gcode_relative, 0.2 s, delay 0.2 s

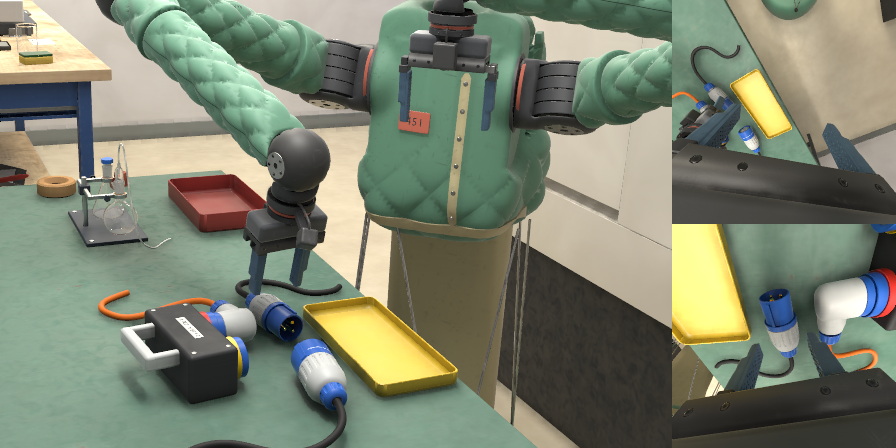R 759 -106 83, -17 -20 -96, 78 -63 0, 60. L 634 105 330, 0 0 -100, 0 100 0, 110. Camera 2065 371 651, -91 -27 -32, -30 95 4

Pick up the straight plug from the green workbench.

T1 G91 G1 X-0.3 Y0.6 Z0.1 A0.0 B0.3 C0.0 S59.6
T2 G91 G1 X0.0 Y0.1 Z0.0
